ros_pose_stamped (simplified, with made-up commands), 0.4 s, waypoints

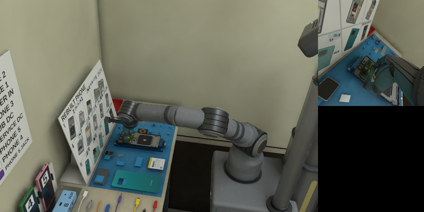R 537 -29 44, 12 14 -98, -4 -99 -14, 5, tips 15 27 90, 15 51 91, 5 36 62. Base. Camera 265 979 928, 12 -81 -57, -99 -16 3
pose: {position: {x: 0.5367, y: -0.0292, z: 0.0444}, orientation: {x: -0.995, y: 0.026, z: -0.060, w: 0.070}}
gripper: {position: 0.0046}
thumb: {thumb_x: 0.0148, thumb_y: 0.0265, thumb_z: 0.0902}
index: {index_x: 0.0151, index_y: 0.0512, index_z: 0.0913}
middle: {middle_x: 0.0053, middle_y: 0.0363, middle_z: 0.0620}
base: {forward: 0.0000, left: 0.0000, turn_left: 0.000}

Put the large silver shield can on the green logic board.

pose: {position: {x: 0.5460, y: 0.0199, z: 0.0287}, orientation: {x: -0.985, y: -0.164, z: -0.057, w: 0.025}}
gripper: {position: 0.0045}
thumb: {thumb_x: 0.0148, thumb_y: 0.0265, thumb_z: 0.0912}
index: {index_x: 0.0151, index_y: 0.0522, index_z: 0.0913}
middle: {middle_x: 0.0053, middle_y: 0.0363, middle_z: 0.0630}
